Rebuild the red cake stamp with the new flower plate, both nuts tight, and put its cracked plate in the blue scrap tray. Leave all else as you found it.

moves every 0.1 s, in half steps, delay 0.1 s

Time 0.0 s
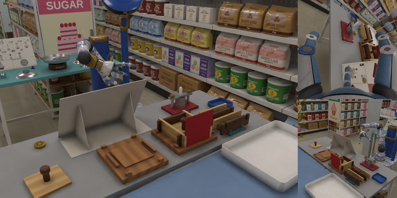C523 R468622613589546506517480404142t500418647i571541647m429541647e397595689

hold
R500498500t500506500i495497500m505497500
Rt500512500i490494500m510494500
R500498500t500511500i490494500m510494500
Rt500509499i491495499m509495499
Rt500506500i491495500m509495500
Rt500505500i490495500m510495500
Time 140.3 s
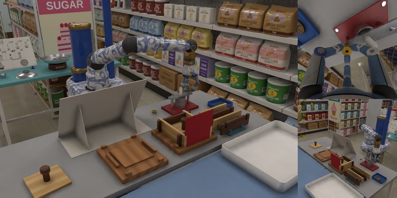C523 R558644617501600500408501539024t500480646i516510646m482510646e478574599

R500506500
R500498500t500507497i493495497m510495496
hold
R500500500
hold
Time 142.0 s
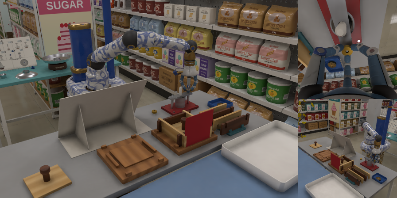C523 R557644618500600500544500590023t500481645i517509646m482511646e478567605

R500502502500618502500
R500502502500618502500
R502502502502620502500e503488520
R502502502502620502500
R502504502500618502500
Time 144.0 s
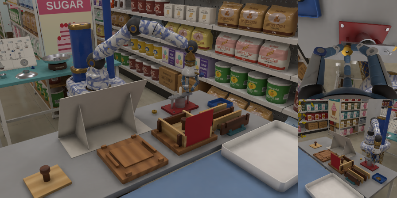C523 R558643617499600500400499493024t500480646i517509646m482511646e482555630

R502496506500448498500t500499500i501501500m499501500
R502492504500404498500t500498500i501501500m498501500
R502494502500384498500t500498500i501500500m498501500
R502496502500380498500t500499500i501499499
R500498500500382498500
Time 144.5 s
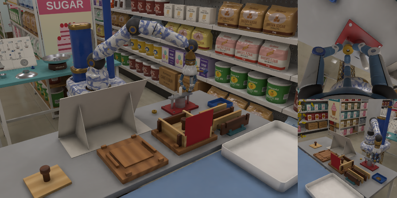C523 R558642618500600500446500416030t500477646i520511646m479512646e481555626

R500498500500382498500
R500498500500382498500t500499500i502501500
R500500500500382498500
R500500500500380498500e495512470
R498500500500382498500
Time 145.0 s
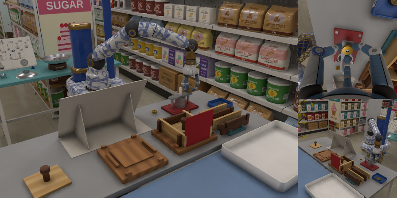C523 R558642618500600500552500414032t500477646i521512646m478512646e480557620

R500498498500382498500i500501500
R500500500500382498500t500499500
R500500500500382498500m500501500
R498500500500382498500i501500500
R500500500500382498500t500499501e499520472
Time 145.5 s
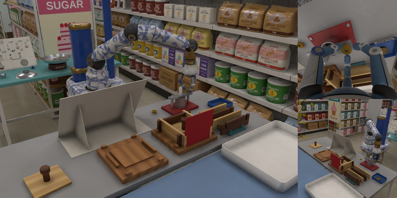C523 R558642618500600500600500498033t500476646i521512646m479513646e479560613

R500498500500382498500
R500498498498382498500m499500500
R500498500498382498500
R500500502500382498500
R500500500500382498500e499522476
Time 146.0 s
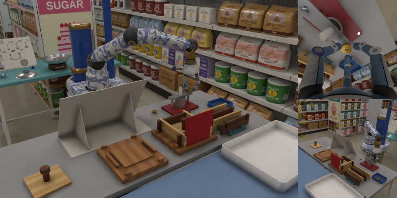C523 R558642618500600500546500589035t500475647i522512646m478513646e478565607

R498500500500382498500
R500500500500382498500
R500502500498382498500
R498506500498382498500t500503500i498499500m502499500
R496506498500382498500t500505500i496498500m504498500e499526478
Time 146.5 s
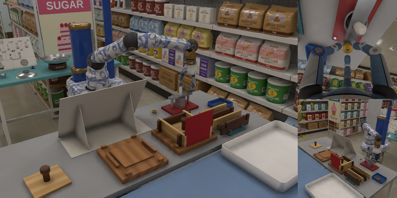C523 R558643618499600500440500580034t500476647i522512646m478513646e479570603

R498508498500390498500t500505500
R500506498500430498500i496498500m504498500
Rt500500499i496498500m504498500
Rt500502499i499499499m501499499
Rt500507497i495497497m506497497
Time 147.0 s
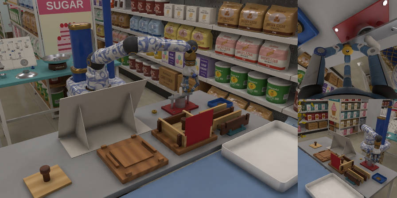C523 R558644618499600500408499539025t500480646i518510646m482510646e479574600

Rt500511496i490494495m510495495
R498498500500504500500t500511496i488493494m512494494
R498498500500516500500
R498498500500556500500m511494495
R498498500500596502500
R498500502502614502500e500484512
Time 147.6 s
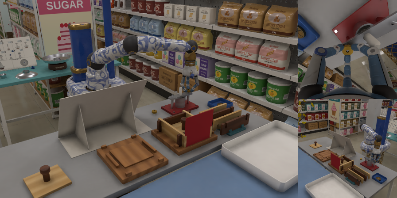C523 R558644618500600500423500564023t500481646i518510646m483510646e478571601

R498500502502620502500
R498500502500620504500
R498500502500618504500
R500500502502618502500e502484514
R498500502502618502500
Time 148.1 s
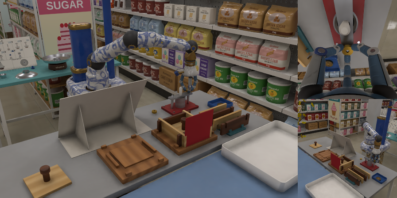C523 R558644617500600500523500597023t500481646i517510646m483510646e478566606

R500500502500618502500
R500500502500618502500
R500500502502620502500e502488518
R500502502502618502500
R500502502500618502500
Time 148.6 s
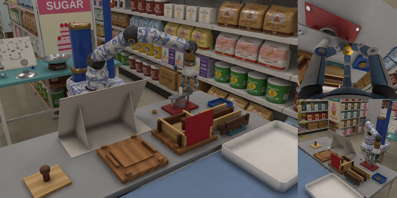C523 R557644617500600500599500510023t500481646i518510646m483510646e479562612

R502502502500618502500
R502502502502620502500
R502502502502618502500e503490520
R502502502500618502500
R502502502500620502500
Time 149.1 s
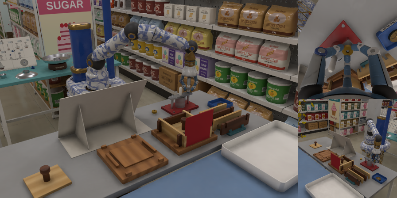C523 R557644618499600501562501422023t500481646i517510646m483510646e480558618

R502502500500618502500
R502502500500616502500e503494520
R500502500500618502500
R500504500500618502500t500509496i489493495m511495495
R500504500500618502500
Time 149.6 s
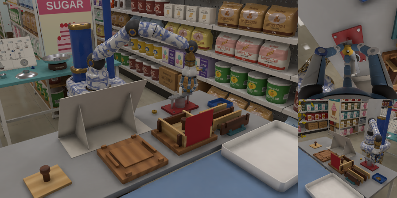C523 R558644618499600501457500410023t500481646i518510646m483510646e481556625

R500504500500620502500
R500504498500618502500
R500504498500610502500t500507497i491495496m508496497
R500502500500564502500t500502499i497498499m503498499
R500498500500508502500t500499500i501500500m499500500
